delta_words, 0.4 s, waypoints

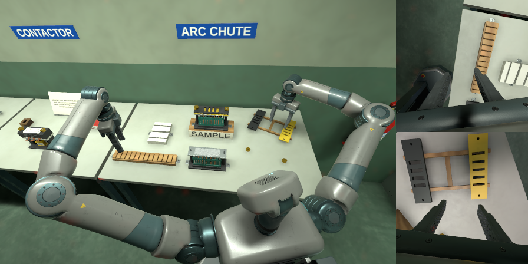R 419 795 793, -1 100 0, 72 0 -70, 76. L -381 646 548, 0 100 0, -17 0 98, 60. Base. Camera 923, -4 73 68, 100 6 0

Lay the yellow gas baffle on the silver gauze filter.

R right 87 down 29 away 36 ccw 12 tipright 1 L right 0 tipaway 0 B500500501
